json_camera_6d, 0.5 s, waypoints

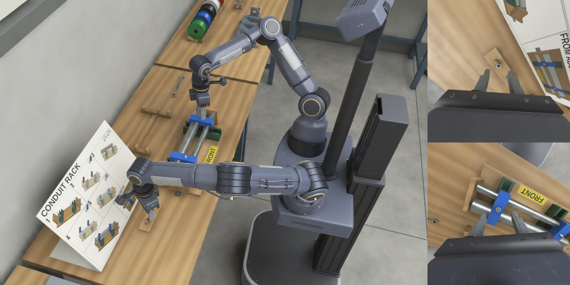R -51 -126 1630, -1 69 73, 23 71 -67, 56. L -229 242 1401, -1 69 73, -56 -61 57, 40. Base. Camera 1245, 1 -69 -73
{"right": {"position": [-0.051, -0.126, 1.630], "rotation": [0.972, -0.163, 0.169, 0.235, 0.709, -0.665], "gripper": 0.056}, "left": {"position": [-0.229, 0.242, 1.401], "rotation": [-0.830, 0.398, -0.391, -0.558, -0.608, 0.565], "gripper": 0.040}, "base": [0.000, 0.000, 0.000]}

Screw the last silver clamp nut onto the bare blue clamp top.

{"right": {"position": [-0.051, -0.126, 1.630], "rotation": [0.972, -0.163, 0.169, 0.235, 0.709, -0.665], "gripper": 0.056}, "left": {"position": [-0.230, 0.242, 1.401], "rotation": [-0.316, 0.688, -0.654, -0.949, -0.237, 0.209], "gripper": 0.025}, "base": [0.000, 0.000, 0.000]}
